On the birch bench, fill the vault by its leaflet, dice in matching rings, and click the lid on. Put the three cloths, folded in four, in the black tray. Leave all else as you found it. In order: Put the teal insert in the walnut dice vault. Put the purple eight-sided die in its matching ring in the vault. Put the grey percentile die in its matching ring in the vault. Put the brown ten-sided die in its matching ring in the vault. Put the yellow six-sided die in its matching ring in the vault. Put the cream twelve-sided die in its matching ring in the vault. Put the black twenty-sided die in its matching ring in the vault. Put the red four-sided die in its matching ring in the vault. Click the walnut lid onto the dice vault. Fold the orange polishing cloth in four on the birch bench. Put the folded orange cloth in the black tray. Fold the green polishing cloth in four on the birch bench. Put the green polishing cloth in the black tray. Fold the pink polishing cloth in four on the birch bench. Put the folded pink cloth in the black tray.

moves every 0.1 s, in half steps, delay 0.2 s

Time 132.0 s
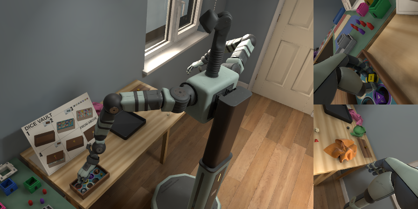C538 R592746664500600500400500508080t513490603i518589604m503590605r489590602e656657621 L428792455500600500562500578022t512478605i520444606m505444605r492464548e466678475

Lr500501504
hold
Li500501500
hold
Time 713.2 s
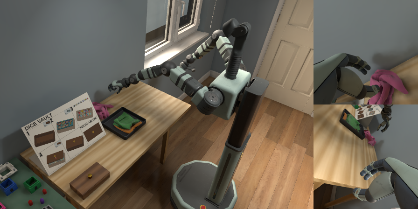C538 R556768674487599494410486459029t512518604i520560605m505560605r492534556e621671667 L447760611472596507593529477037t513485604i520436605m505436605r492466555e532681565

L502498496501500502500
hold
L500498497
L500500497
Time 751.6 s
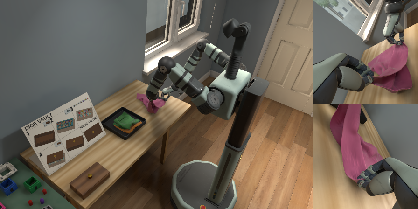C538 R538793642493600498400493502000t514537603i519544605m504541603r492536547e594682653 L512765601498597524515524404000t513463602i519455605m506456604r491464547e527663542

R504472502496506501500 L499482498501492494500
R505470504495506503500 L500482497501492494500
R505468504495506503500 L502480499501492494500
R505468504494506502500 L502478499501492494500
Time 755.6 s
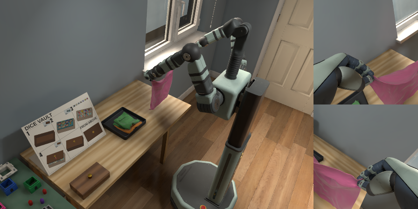C538 R546724650472590466415493552000t514537603i520543605m504541604r492536547e639642647 L510724600523590537577507437000t514463602i519455605m506456604r491464547e552636527

hold
hold
hold
hold
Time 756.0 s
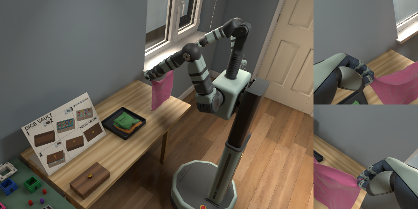C538 R546724650472590466415493552000t514537603i520543605m504541604r492536547e639642647 L510724600523590538577507437000t514463602i519455605m506456604r491464547e552636527

hold
hold
hold
hold
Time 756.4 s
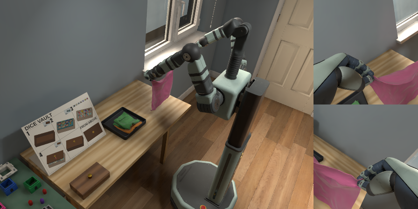C538 R546724650472590466415493552000t514537603i520543605m504541604r492536547e639642647 L510724600523590538577507437000t514463602i519455605m506456604r491464547e552636527

hold
hold
hold
hold
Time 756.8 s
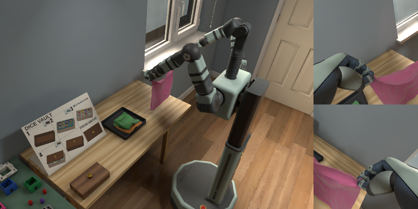C538 R546724650472590466415493552000t514537603i520543605m504541604r492536547e639642647 L510724600523590538577507437000t514463602i519455605m506456604r491464547e552636527

hold
hold
hold
hold
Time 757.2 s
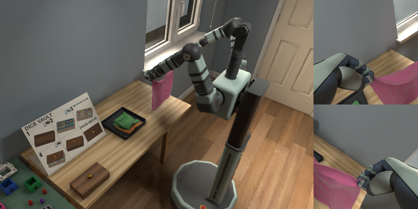C538 R546724650472590466415493552000t514537603i520543605m504541604r492536547e639642647 L510724600523590538577507437000t514463602i519455605m506456604r491464547e552636527

hold
hold
hold
R502504499 L500506497
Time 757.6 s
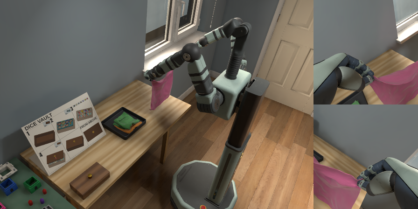C538 R546724650472590466415493552000t514537603i520543605m504541604r492536547e639642647 L510724600523590538577507437000t514463602i519455605m506456604r491464547e552636527

R501510502 L499512496
R502518506500500503500 L498518497501500502500
R501522509e494520523 L494522499
R500524507501500502500 L494524502502502503500
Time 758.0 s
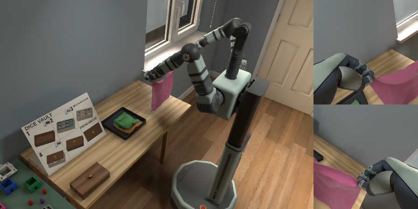C538 R546726650472590466415493552000t514537603i520543605m504541604r492536547e638642648 L510726600523590538577507437000t514463602i519455605m506456604r491464547e551636527

R496520508502500503500 L492520503
R490516510502500503500 L488518504502500503500
R488514511502500503500 L485516506502498503500
R486514512502500503500 L482514510502500503500
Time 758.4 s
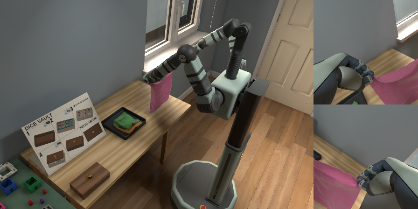C538 R545731653470589467415491552000t514537603i520543605m504541604r492536547e637646652 L508731601522589539577509436000t514463602i519455605m506456604r491464547e547639529

R485514513503500505500 L484514511503500505500
R484514511 L484514511
R484514511501500504500 L485514510502500503500
R485514510501500504500 L484514509502500503500
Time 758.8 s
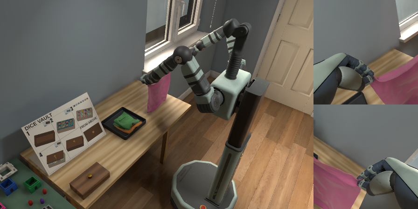C538 R541734656468589469415487552000t514537603i520543605m504541604r492536547e633649654 L504734603519589541577512437000t514463602i519455605m506456604r491464547e543642531

R485516510502500503500 L484514509502500503500
R485516510502500503500 L485516510502500503500
R485516510502500503500 L485518510504500502500
R485516510 L485518510
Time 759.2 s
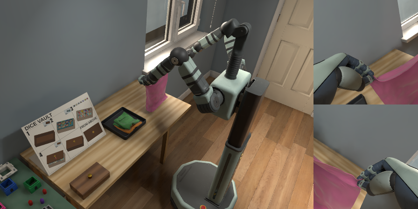C538 R538738658466589469415485551000t514537603i520543605m504541604r492536547e630652657 L500738606517589542576515437000t514463602i519455605m506456604r491464547e540646534

R485516510502500503500 L484516509502500503500
R487516509 L486516508
R487516509502502503500 L487516509502500503500
R487516509 L487518509
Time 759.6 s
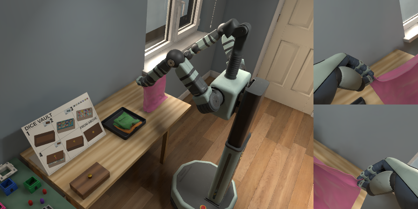C538 R534742661464589470416483551000t514537603i520543605m504541604r492536547e626656658 L497742608516589544576517437000t514463602i519455605m506456604r491464547e536650536

R485518510 L484518509502500503500
R485518510500500503500 L487518509
R487518509501500504500 L487518509
R487518509502500503500 L487518509501500502500
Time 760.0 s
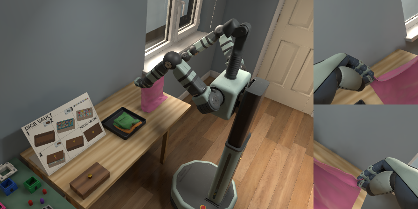C538 R531746663463588471416481551000t514536603i520543605m504541604r492536547e622660660 L493746611514588545576519437000t514463602i519455605m506456604r491464547e532654538

R487518509 L487516509502500503500
R487518509501500502500 L487518509
R487516509 L487518509
R487518509502500503500 L487518509503500500500
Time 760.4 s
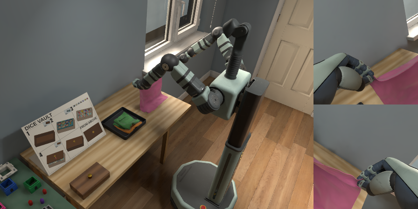C538 R527750666462588472416480551000t514536603i519543605m504541604r492536547e619664661 L490750613513588545575521438000t514463602i519455605m506456604r491464547e530658541

R487518509 L486518508504500502500
R487518509501502502500 L486518508
R487518509501502502500 L487518509
R487518509502500503500 L487518509501500502500
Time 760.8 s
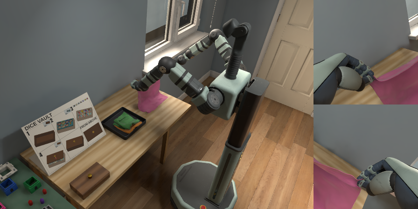C538 R524754668460588473417478550000t514536603i519543605m504541604r492536547e615668662 L487754615513587547575522438000t514463602i519455605m506456604r491464547e527664543

R487518509 L487518509502500503500
R487518509501500502500 L487518509
R487518509 L486518508501498502500
R487518509501500502500 L486518508501498502500
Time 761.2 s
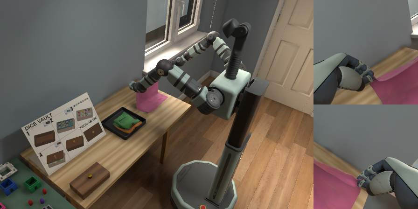C538 R521758670459587474417476550000t514536603i519543605m504541604r492536547e612673663 L483758618512587548575524438000t514463602i519455605m506456604r491464547e525669544

R487516509502500503500 L489518508502500503500
R490512510 L491512509
R495510506 L493508505
R498504501
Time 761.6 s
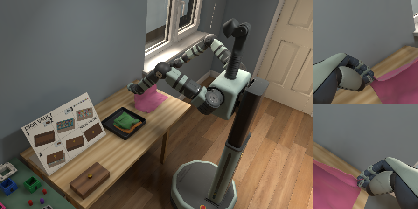C538 R518762672458587474417475550000t514536603i519543605m504541604r492536547e609678663 L480762620510587549575526439000t514463602i519455605m506456604r491464547e523674546

hold
hold
hold
hold
hold
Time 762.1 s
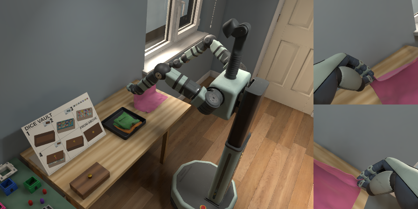C538 R517763673458587474417474550000t514536603i519543605m504541604r492536547e608679664 L480763620510587549575526439000t514463602i519455605m506456604r491464547e522676547

R505502497 L505502497
R510506493 L510506493
R515510490499502498500 L513512491497500500500
R516512489 L516514489
R516514489499500498500 L518516487499500498500
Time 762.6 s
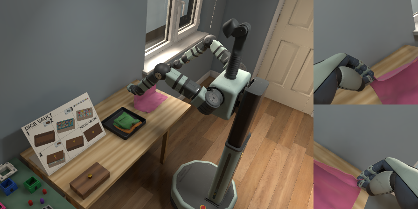C538 R518764672458587474417474550000t514536603i519543605m504541604r492536547e608680664 L481764620510587548575526439000t514463602i519455605m506456604r491464547e522676547

R516514489 L518516487499500498500
R518514487500500497500 L516516489
R519514489 L518514487497500500500
R519514489 L518514487
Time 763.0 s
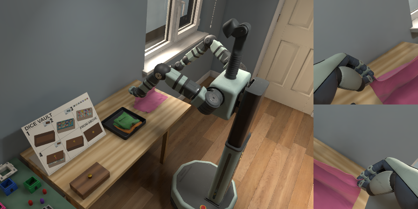C538 R521768670459587474417476551000t514536603i519543605m504541604r492536547e609680664 L484768617511588547575524438000t514463602i519455605m506456604r491464547e522676547

R518516487499500498500 L518514487499500498500
R516516489 L516516489
R516514489500500497500 L518516487
R516514489 L518516487498500501500
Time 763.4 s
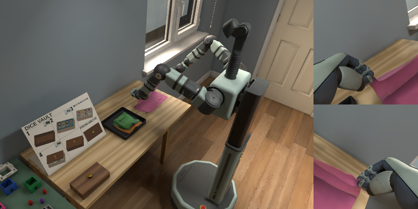C538 R525771668460588474417477551000t514536603i519543605m504541604r492536547e609681665 L487771615511588546575523438000t514463602i519455605m506456604r491464547e522677547

R518514487 L515516487
R519516489501502502500 L518516487
R518516490 L518516487501498502500
R516516489 L518516487502498503500
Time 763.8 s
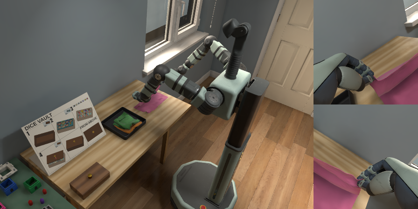C538 R528775666461588474417478551000t514536603i519543605m504541604r492536547e610682665 L491775613511588545575522438000t514463602i519455605m506456604r491464547e522678547

R516516489504500502500 L516516489502500503500
R516516489505500504500 L516518489501500504500
R516516489 L516518489501500504500
R516516491502502503500 L519516489503500505500
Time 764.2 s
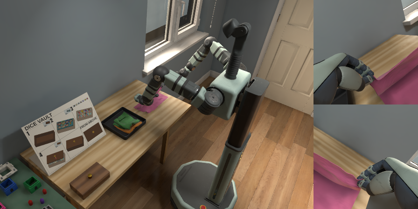C538 R532779664460588476417476551000t514536603i519543605m504541604r492536547e610684666 L494779610509588546575525439000t514463602i519455605m506456604r491464547e521680547

R518516490503502505500 L519516489503500505500
R516518489505500504500 L516516489503500505500
R516518489505500504500 L516518489503500505500
R516516489503500505500 L518518487
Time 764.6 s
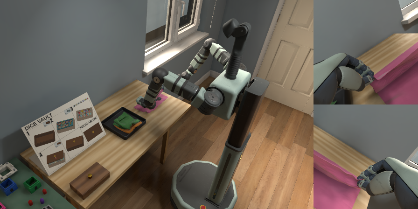C538 R535782662457588478418472551000t514536603i519543605m504541604r492536547e610687667 L497783609506588548574528439000t514463602i519455605m506456604r491464547e520683548

R516516491503502505500 L518518487501500504500
R518518490505500504500 L518516487502500506500
R516516489505500504500 L518516490503500505500
R511512492 L514512492502500503500
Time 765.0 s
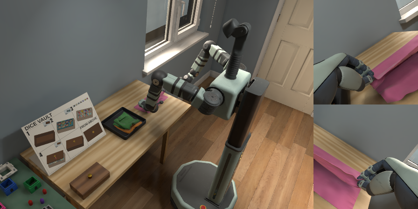C538 R538786660454587481419468550000t514536603i519543605m504541604r492536547e610692668 L501786606503587549573532440000t514463602i519455605m506456604r491464547e519688548

R508508494501500502500 L510508493502500503500
R505504497501500502500 L507504495
R503500498
hold
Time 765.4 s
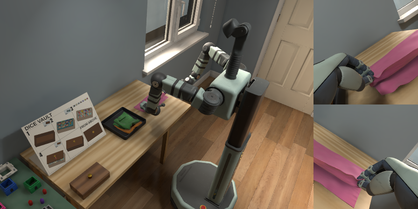C538 R540789659453587483420466549000t514536603i519543605m504541604r492536547e610695668 L503789605500586550572534440000t514463602i519455605m506456604r491464547e519692549

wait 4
R503500498 L502500496
R505502497501500502500 L505502497500498503500
R508504494504502502500 L508504494
R511506495504502502500 L510506493501500504500
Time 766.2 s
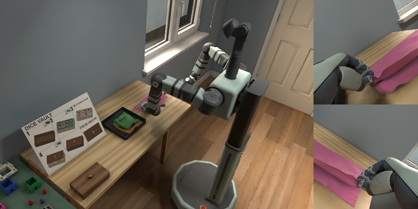C538 R540789659453586483420466549000t514536603i519543605m504541604r492536547e610696668 L503789605500586550572535440000t514463602i519455605m506456604r491464547e519692549

R510506493504500502500 L510506493501500504500
R508506494504500502500 L510506493501498504500
R510506493504500502500 L510506493501498504500
R511506495504502502500 L511506492501500504500
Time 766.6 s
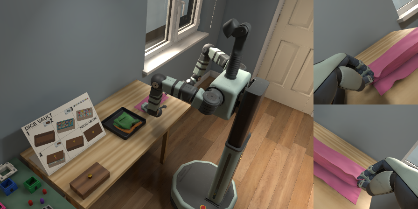C538 R542791658451586486421463549000t514536603i519543605m504541604r492536547e610698668 L505791604497586550572537441000t514463602i519455605m506456604r491464547e519694550

R511504495504502502500 L511506492501500504500
R511506495505500504500 L510506493501500504500
R511506495505500504500 L510506493503498505500
R511504495504502502500 L511504492
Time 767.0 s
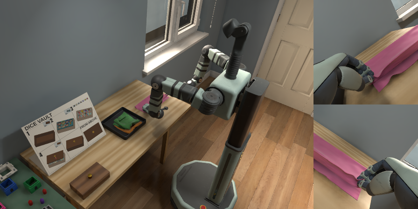C538 R543792657450586489422461548000t514536603i519543605m504541604r492536547e610701668 L507792603494586550571539442000t514463602i519455605m506456604r491464547e519697551

R510504493 L510502493501500504500
R507502495501500502500 L508502494
R503500498 L505502497
R502500499501500502500
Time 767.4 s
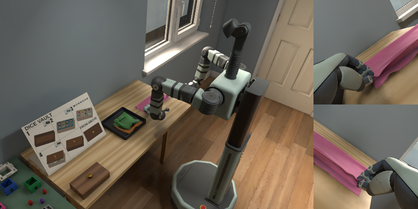C538 R545793656449585491422459548000t514536603i519543605m504541604r492536547e610703668 L508793602491585551570542442000t514463602i519455605m506456604r491464547e520700552

hold
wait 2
R503498498t501510496i499495498m501498498 Lt500491496i499504498m499504497
Rt500499499i500503499m501506500r500499503 L503498498t500501500i500497500m500497500r500502503
R505498497500500497500t499488501i500513500m501514501r500499504 L505498497t499513502i501489501m500488501r500502506
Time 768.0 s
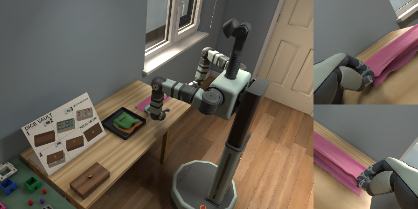C538 R545793656448585491423458547000t514536603i519543605m504541604r492536547e609705668 L509794602491585551570542442000t514463602i519455605m506456604r491464547e520700552

Rt499483502i500514500m500516502r500497506 L505498497499500498500t499517502i501488501m500486501r500501506
R504498495499500498500t499485502i500513501m500513502r500498506 L504498495t499515502i501490501m500489501r500500505
R504498495499500498500t500492501i500506501m500506501r500499504 L504498495499500498500i500495500r500501503
R505496497499500498500t500497500i500502500m500502500r500501502 Lt500503500
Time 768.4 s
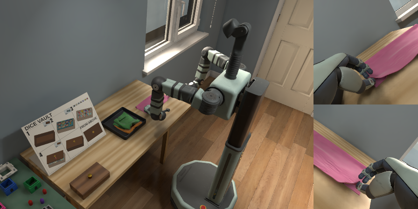C538 R546793656449586491422458547013t513527604i520553605m505553605r492534551e610704668 L509794601492586551570541442014t513472604i520446605m505446605r491466552e520700553

R505496497499500498500 L505498497499500498500
hold
R502500496500500497500
hold
